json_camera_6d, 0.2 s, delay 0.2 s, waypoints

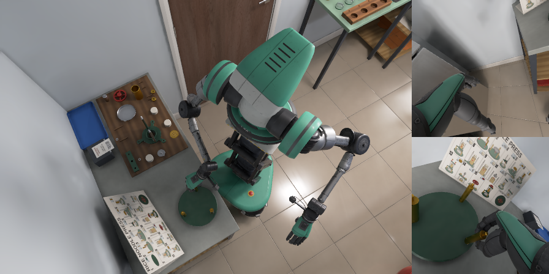R -59 277 1548, 4 38 93, -89 43 -13, 9, tips 10 34 123, 24 59 125, 7 56 125, -10 41 57, -21 41 52. L 436 458 1400, 6 38 92, 51 -81 30, 96, tips 15 12 123, 21 -106 124, 4 -106 125, -13 -107 122, -28 -104 102. Base. Camera 1609, -5 -39 -92
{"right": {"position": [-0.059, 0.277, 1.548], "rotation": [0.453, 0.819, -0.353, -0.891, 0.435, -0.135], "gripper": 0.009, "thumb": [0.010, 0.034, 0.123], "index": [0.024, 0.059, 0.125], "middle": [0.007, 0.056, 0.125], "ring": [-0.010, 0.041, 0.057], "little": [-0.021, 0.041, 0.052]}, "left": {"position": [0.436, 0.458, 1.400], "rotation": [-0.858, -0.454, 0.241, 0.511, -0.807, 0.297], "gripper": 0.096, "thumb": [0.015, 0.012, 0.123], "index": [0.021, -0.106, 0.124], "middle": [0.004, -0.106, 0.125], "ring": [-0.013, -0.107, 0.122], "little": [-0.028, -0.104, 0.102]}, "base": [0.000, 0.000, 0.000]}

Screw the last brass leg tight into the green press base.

{"right": {"position": [-0.059, 0.279, 1.547], "rotation": [0.425, 0.832, -0.358, -0.904, 0.410, -0.121], "gripper": 0.000, "thumb": [0.019, 0.063, 0.111], "index": [0.021, 0.047, 0.120], "middle": [0.005, 0.041, 0.118], "ring": [-0.010, 0.041, 0.057], "little": [-0.021, 0.041, 0.051]}, "left": {"position": [0.436, 0.459, 1.401], "rotation": [-0.854, -0.459, 0.244, 0.516, -0.803, 0.298], "gripper": 0.096, "thumb": [0.015, 0.012, 0.123], "index": [0.021, -0.106, 0.124], "middle": [0.004, -0.106, 0.125], "ring": [-0.013, -0.107, 0.122], "little": [-0.028, -0.104, 0.102]}, "base": [0.000, 0.000, 0.001]}
